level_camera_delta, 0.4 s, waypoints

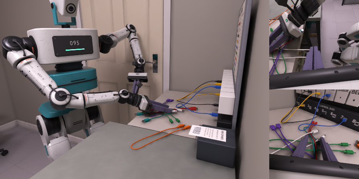R 168 373 895, 93 36 12, 12 0 -99, 42. L -16 336 1027, -20 69 -69, -96 0 28, 2. Base. Camera 1193, -1 27 96, 100 4 0

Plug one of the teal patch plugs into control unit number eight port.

R499508496499501502501 L489505494497506502498 B500500500
